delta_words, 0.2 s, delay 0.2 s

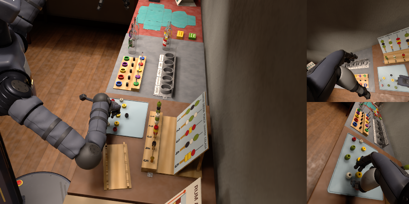R -130 1058 1125, 0 100 0, 32 0 95, 31, tips 15 24 124, 24 70 126, 6 69 126, -10 40 66, -22 39 59. L -121 524 1230, 0 100 0, -94 0 -33, 96, tips 15 12 123, 21 -106 124, 4 -106 125, -13 -107 122, -28 -104 102. Base. Camera 1977, 6 64 77, 100 -9 0

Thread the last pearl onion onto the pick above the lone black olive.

R left 4 down 3 away 2 tipaway 0 close 1t500499500i500501500m500500500r500500500l500500499 L right 0 B500500500
